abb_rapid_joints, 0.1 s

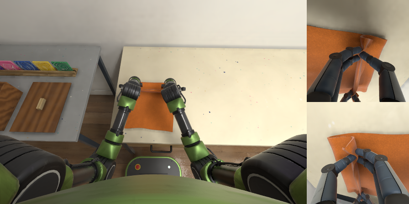R joints -22 -1 107 -26 -57 -149, 547 -90 840, 25 -2 -97, -96 7 -25, 0, tips 0 -13 143, 12 2 145, -12 2 146. L joints -19 -1 106 -18 -54 -158, 558 102 840, 25 0 -97, 97 -1 25, 0, tips 0 13 143, 12 0 145, -12 -1 145. Torso joints 618. Base. Head 0 63. Camera 96 0 1603, 45 0 -89, 0 -100 0
T_ROB_R: MoveAbsJ [-22.4,-1.5,107.0,-25.9,-56.6,-148.7], vmax, fine, tool0;
T_ROB_R: g_MoveTo 0.0;
T_ROB_R: Set_thumb [0.0,-12.5,143.2];
T_ROB_R: Set_index [11.5,2.4,145.4];
T_ROB_R: Set_middle [-11.5,2.1,145.7];
T_ROB_L: MoveAbsJ [-18.5,-1.0,106.4,-18.4,-53.6,-158.1], vmax, fine, tool0;
T_ROB_L: g_MoveTo 0.0;
T_ROB_L: Set_thumb [0.0,13.0,142.7];
T_ROB_L: Set_index [11.5,-0.3,144.7];
T_ROB_L: Set_middle [-11.5,-0.7,145.2];
Set_torso [617.7];
Set_base [0.0,0.0,0.0];
Set_head [0.1,63.0];

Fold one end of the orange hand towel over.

T_ROB_R: MoveAbsJ [-23.0,-2.8,106.7,-27.0,-55.5,-147.2], vmax, fine, tool0;
T_ROB_R: g_MoveTo 0.2;
T_ROB_R: Set_thumb [0.0,13.7,127.9];
T_ROB_R: Set_index [11.5,-19.3,132.2];
T_ROB_R: Set_middle [-11.5,-20.5,132.1];
T_ROB_L: MoveAbsJ [-18.9,-2.6,106.4,-19.3,-51.7,-156.9], vmax, fine, tool0;
T_ROB_L: Set_thumb [0.0,-11.5,129.1];
T_ROB_L: Set_index [11.5,19.6,132.5];
T_ROB_L: Set_middle [-11.5,20.2,132.4];
Set_base [0.0,0.2,0.0];
